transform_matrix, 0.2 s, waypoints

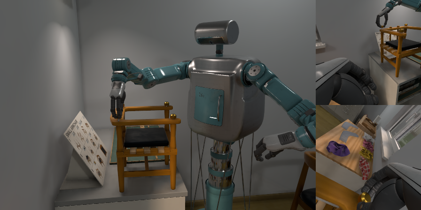R 654 -18 1115, 0 0 -100, 74 67 0, 18, tips 15 31 124, 23 63 125, 6 64 125. L 404 492 1036, -29 -53 -80, -83 55 -6, 8, tips 15 -35 124, 24 -58 125, 6 -59 125. Base. Camera 1155 908 1387, -59 -78 -22, -79 61 -1
right matrix: -0.672 0.740 0.003 0.654 0.740 0.672 -0.003 -0.018 -0.004 0.000 -1.000 1.115; gripper: 0.018; thumb: 0.015 0.031 0.124; index: 0.023 0.063 0.125; middle: 0.006 0.064 0.125
left matrix: -0.470 -0.835 -0.287 0.404 -0.645 0.547 -0.533 0.492 0.602 -0.065 -0.796 1.036; gripper: 0.008; thumb: 0.015 -0.035 0.124; index: 0.024 -0.058 0.125; middle: 0.006 -0.059 0.125
base: 0.000 0.000 0.000

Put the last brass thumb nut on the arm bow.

right matrix: -0.672 0.740 0.003 0.654 0.740 0.672 -0.003 -0.018 -0.004 0.000 -1.000 1.108; gripper: 0.003; thumb: 0.017 0.044 0.120; index: 0.023 0.058 0.123; middle: 0.006 0.057 0.123
left matrix: -0.468 -0.836 -0.287 0.404 -0.649 0.545 -0.530 0.493 0.600 -0.062 -0.798 1.036
